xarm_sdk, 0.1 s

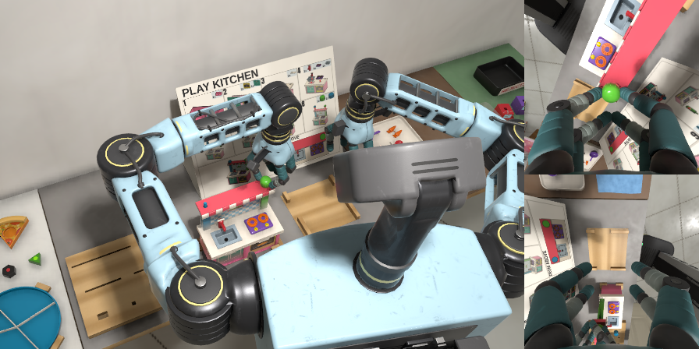R 453 -124 221, -1 0 -100, -96 -29 1, 51, tips 19 -34 130, 19 34 131, -19 34 131, -19 -34 131. L 447 46 185, 0 0 -100, 71 71 0, 19, tips 19 17 131, 19 -18 131, -19 -6 128, -19 7 128. Base. Camera -221 255 1109, 58 -16 -80, -18 -98 7
right.set_servo_cartesian([453.4, -124.2, 221.4, 179.6, 0.3, -73.1])
right.set_gripper_position(392)
right.move_thumb(18.6, -33.6, 130.5)
right.move_index(18.6, 34.1, 131.2)
right.move_middle(-18.6, 33.8, 130.8)
right.move_ring(-18.6, -33.9, 131.0)
left.set_servo_cartesian([447.1, 46.1, 185.4, -179.7, 0.0, 135.1])
left.set_gripper_position(141)
left.move_thumb(19.1, 16.7, 130.5)
left.move_index(18.6, -18.1, 130.5)
left.move_middle(-18.6, -6.5, 127.6)
left.move_ring(-18.6, 6.7, 127.5)
base.move(0.0, 0.0, 0.0)

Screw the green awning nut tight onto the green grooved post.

right.set_servo_cartesian([453.0, -124.1, 220.7, 179.6, 0.3, -73.1])
right.set_gripper_position(395)
right.move_thumb(18.6, -33.8, 130.5)
right.move_index(18.6, 35.0, 131.2)
right.move_middle(-18.6, 34.7, 130.8)
right.move_ring(-18.6, -34.7, 131.0)
left.set_servo_cartesian([437.5, 40.0, 184.9, -179.7, -0.1, 99.6])
left.set_gripper_position(27)
left.move_thumb(19.0, 7.5, 127.5)
left.move_index(18.6, -4.0, 125.5)
left.move_middle(-18.6, -3.2, 126.3)
left.move_ring(-18.6, 3.4, 126.2)
base.move(-0.2, 0.1, 0.0)
